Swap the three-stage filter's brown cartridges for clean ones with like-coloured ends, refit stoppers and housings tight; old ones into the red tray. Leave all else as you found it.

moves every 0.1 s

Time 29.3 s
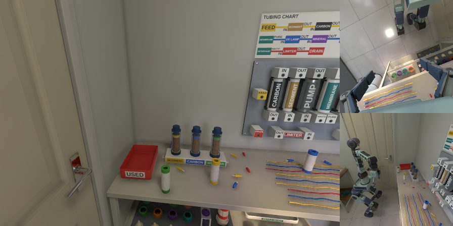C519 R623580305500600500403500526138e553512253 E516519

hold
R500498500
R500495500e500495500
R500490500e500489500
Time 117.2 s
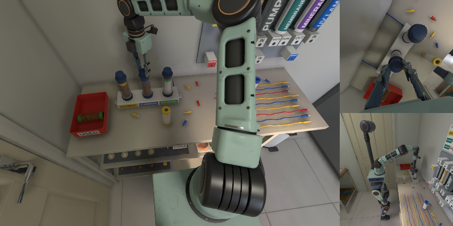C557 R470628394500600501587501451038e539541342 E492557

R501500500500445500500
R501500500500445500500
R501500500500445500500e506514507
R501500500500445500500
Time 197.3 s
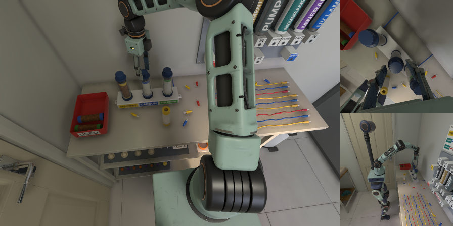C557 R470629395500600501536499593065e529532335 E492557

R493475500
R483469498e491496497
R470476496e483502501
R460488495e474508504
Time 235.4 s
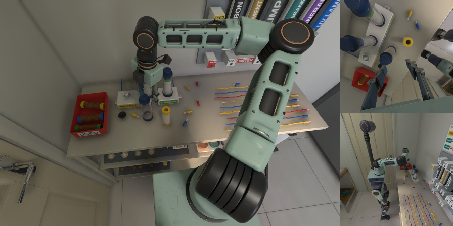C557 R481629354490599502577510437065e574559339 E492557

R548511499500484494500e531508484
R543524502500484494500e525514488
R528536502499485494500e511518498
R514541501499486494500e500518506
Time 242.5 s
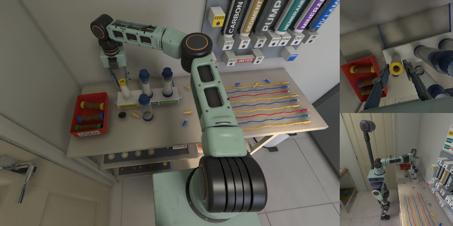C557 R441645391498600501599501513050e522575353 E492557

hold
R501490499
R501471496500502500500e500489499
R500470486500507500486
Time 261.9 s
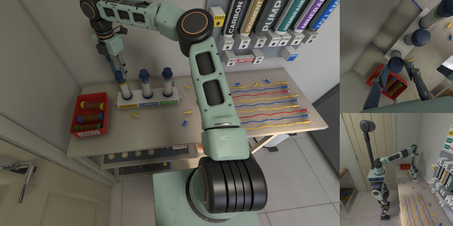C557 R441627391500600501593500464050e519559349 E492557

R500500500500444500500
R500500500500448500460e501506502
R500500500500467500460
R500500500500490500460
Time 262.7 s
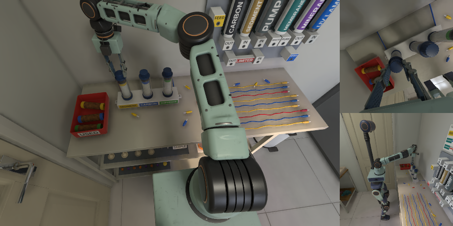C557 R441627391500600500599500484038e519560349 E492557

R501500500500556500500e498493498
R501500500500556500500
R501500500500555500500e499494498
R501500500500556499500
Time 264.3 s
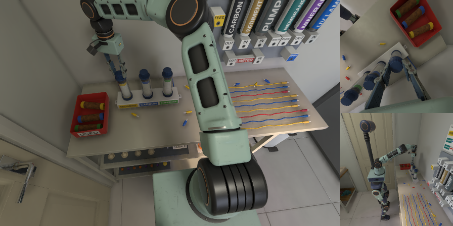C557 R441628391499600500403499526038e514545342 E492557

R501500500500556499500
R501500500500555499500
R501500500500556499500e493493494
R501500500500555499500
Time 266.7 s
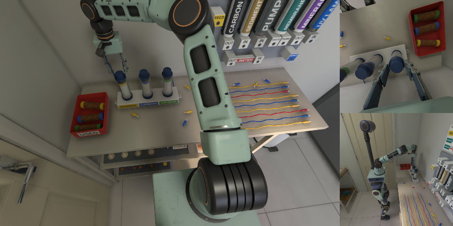C557 R441628391500600501401500484050e515548344 E492557

R500501500500444500500
R500500500500445500500
R499500500500445500500e503509504
R499500500500444500500
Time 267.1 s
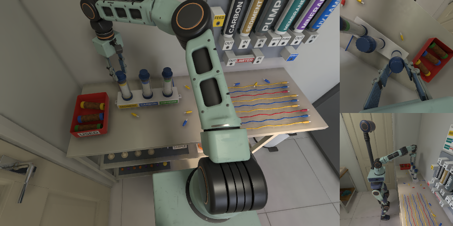C557 R441628391500600501455500411050e517553346 E492557

R501501500500444500500
R500500500500445500500e504509504
R500500500500445500500
R500501500500444500500
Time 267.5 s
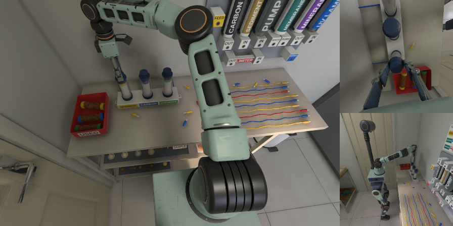C557 R441629391500600501536501407050e519556348 E492557

R500500500500444500500e502509503
R500500499500444500500
R500500500500445500500
R500499500500445500500e501508503
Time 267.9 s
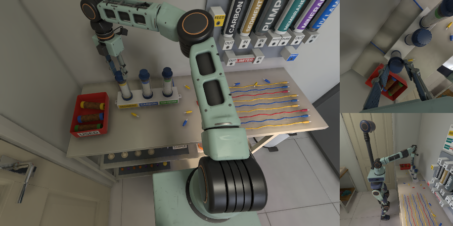C557 R441628391500600501593500464050e519559349 E492557

R500500500500444500500
R500501501499449500460
R500500500500467500460
R500500499500489500460
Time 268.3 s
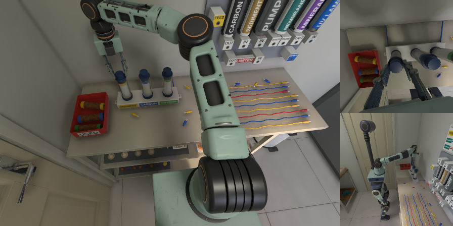C557 R441628391500600501594500533039e519561350 E492557

R501500500500519500460e501502501
R501500500500543500500
R501500500500554500500
R501500500500556500500e499493498
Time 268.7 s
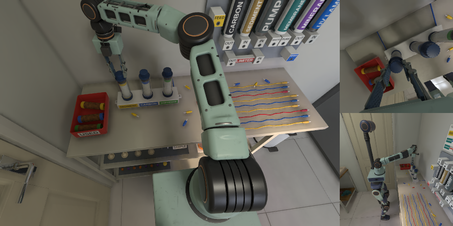C557 R441628391500600501599501484038e520560349 E492557

R501500500500556500500
R501500500500556500500
R501500500500556500500e498493498
R501500500500556499500
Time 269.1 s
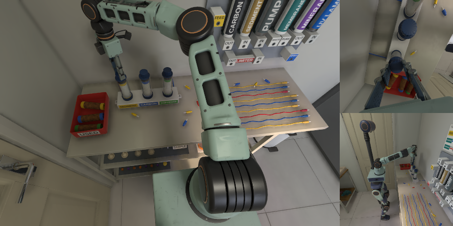C557 R441629391499600501562501422038e519557348 E492557

R501500500500556499500
R501500500500555499500e497494497
R501500500500555499500
R501500500500556500500
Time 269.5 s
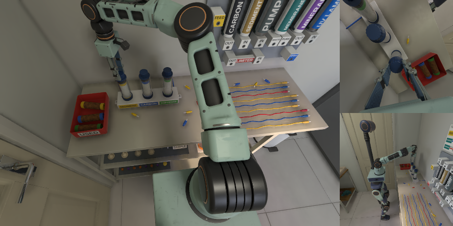C557 R441629391500600501484501401038e518554347 E492557

R501500500500556500500e495492497
R501500500500556500500
R501500500500555500500
R501500500499555500500e495493496
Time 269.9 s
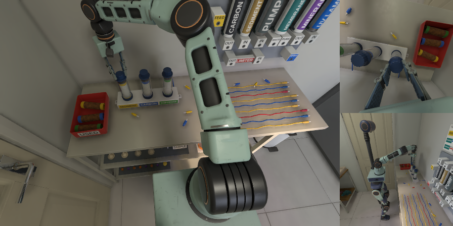C557 R441629391500600501411500455038e516549345 E492557

R501500500499555500500
R501500500500555500500e496493496
R501500500500556500500
R501500500500556500500
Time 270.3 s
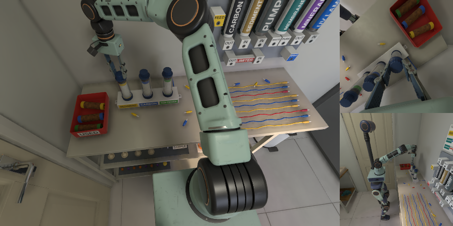C557 R441629391499600500407499536038e514546343 E492557

R501500500500556499500e494492495
R501500500500556499500
R501500500500555499500
R501500500500556499500e492493493
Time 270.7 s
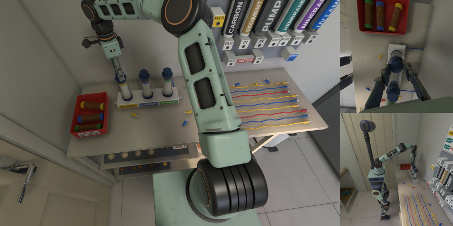C557 R441629391500600501462499593039e511543340 E492557

R501500500500559500500
R500500500500555500500
R500500500500536500500
R499500501500514500500
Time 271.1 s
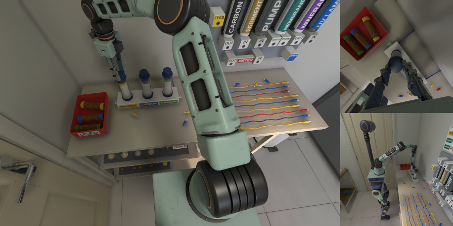C557 R441629391500600500530500595039e509540337 E492557

R500500501
hold
R500500500500503500526
hold
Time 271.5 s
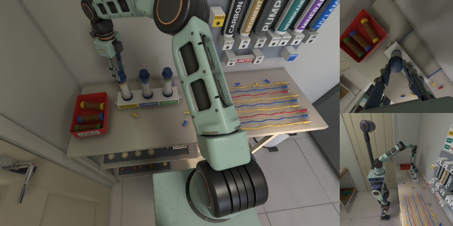C557 R441629391500600500532500595040e508540337 E492557

hold
R500500500
hold
hold
R500497499
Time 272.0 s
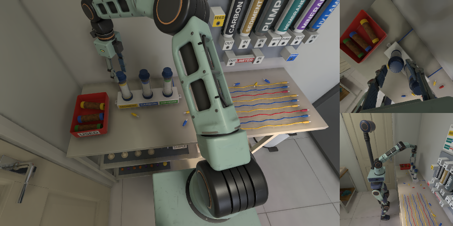C557 R441629391500600500534500594065e508540337 E492557

R501482495e504492496
R502467489e508483491
R504465477e511474484
R504473464
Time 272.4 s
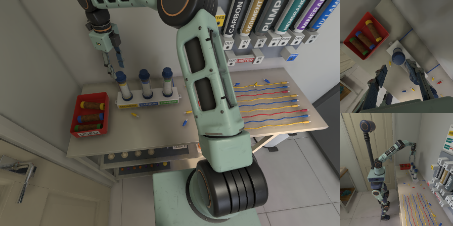C557 R442618386499600501534500594065e511532333 E492557

R505479458e509464470
R505483457e502462463
R504492457e497467462
R504500460e499476469
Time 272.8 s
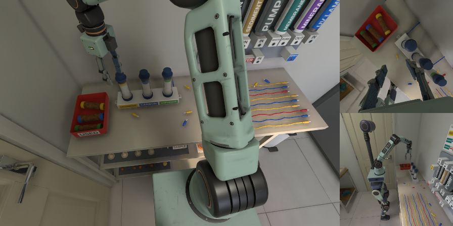C557 R444611367499600501534499594065e513517318 E492557

R503502476
R501501492
hold
hold
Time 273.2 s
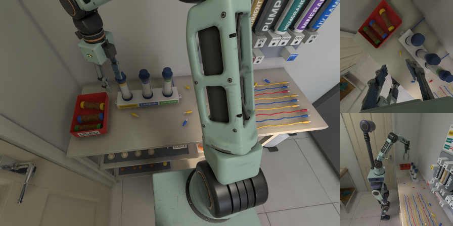C557 R445612361500600501534499594065e514513313 E492557

hold
hold
hold
hold
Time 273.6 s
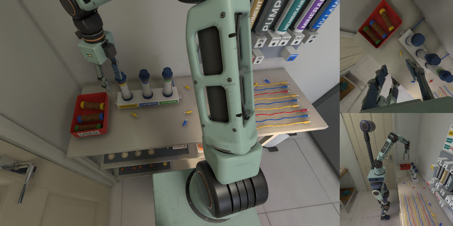C557 R445612361500600500534500594065e514514314 E492557

hold
hold
hold
hold
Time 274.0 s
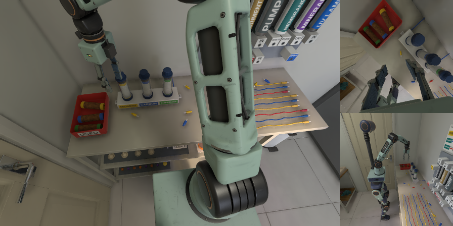C557 R445612361500600500534500594065e514514314 E492557

done
